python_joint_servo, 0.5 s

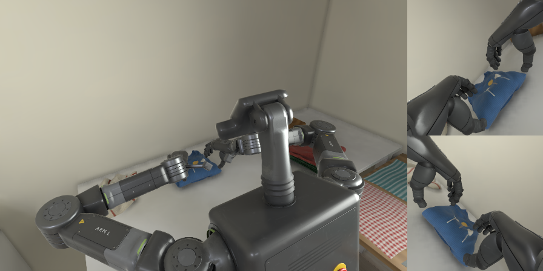R joints 100 46 -79 133 37 -75 71, 524 -75 89, 35 13 -93, 87 31 37, 57, tips 15 11 125, 21 83 125, 4 83 126, -13 84 122, -28 85 109. L joints 109 45 -89 131 39 -67 74, 525 57 90, 33 -15 -93, -85 38 -37, 58, tips 15 -10 124, 21 -83 125, 4 -83 125, -12 -84 121, -27 -86 109. Torso joints 114. Base. Camera -157 293 675, 77 -37 -51, -46 -89 -5
right.servo_j([1.753, 0.801, -1.385, 2.319, 0.642, -1.303, 1.241])
right.gripper.move(0.057)
right.move_thumb(0.015, 0.011, 0.125)
right.move_index(0.021, 0.083, 0.125)
right.move_middle(0.004, 0.083, 0.126)
right.move_ring(-0.013, 0.084, 0.122)
right.move_little(-0.028, 0.085, 0.109)
left.servo_j([1.911, 0.781, -1.553, 2.284, 0.680, -1.171, 1.283])
left.gripper.move(0.058)
left.move_thumb(0.015, -0.010, 0.124)
left.move_index(0.021, -0.083, 0.125)
left.move_middle(0.004, -0.083, 0.125)
left.move_ring(-0.012, -0.084, 0.121)
left.move_little(-0.027, -0.086, 0.109)
torso.move(0.114)
base.move(0.000, 0.000, 0.000)

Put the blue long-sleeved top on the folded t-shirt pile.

right.servo_j([1.655, 0.774, -1.437, 2.284, 0.497, -1.263, 1.269])
right.gripper.move(0.058)
right.move_ring(-0.013, 0.083, 0.122)
right.move_little(-0.028, 0.086, 0.109)
left.servo_j([1.821, 0.757, -1.619, 2.253, 0.519, -1.130, 1.333])
left.move_index(0.021, -0.084, 0.125)
left.move_little(-0.027, -0.085, 0.109)
